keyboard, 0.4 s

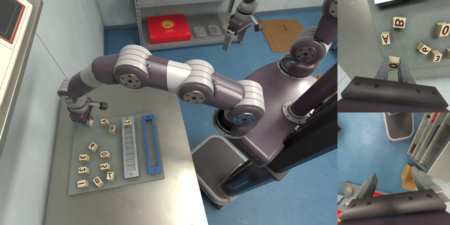R 302 577 708, 0 100 0, -76 0 -64, 94. L -333 724 378, -9 100 2, -17 0 -99, 27. Base. Camera 806, 1 86 51, 100 -1 0

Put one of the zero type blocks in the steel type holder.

L> d71 r13 s7 e31 l1 x27
